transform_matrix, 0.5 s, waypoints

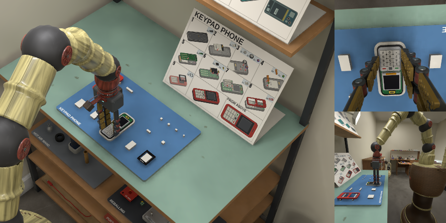R 574 236 43, 0 0 -100, -3 100 0, 42. Camera -156 -689 1502, 48 44 -76, 70 -71 3
matrix: -1.000 -0.026 -0.003 0.574 -0.026 1.000 0.001 0.236 0.003 0.001 -1.000 0.043; gripper: 0.042

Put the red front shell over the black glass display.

matrix: -1.000 -0.026 -0.003 0.609 -0.026 1.000 0.000 0.278 0.003 0.000 -1.000 0.065; gripper: 0.058
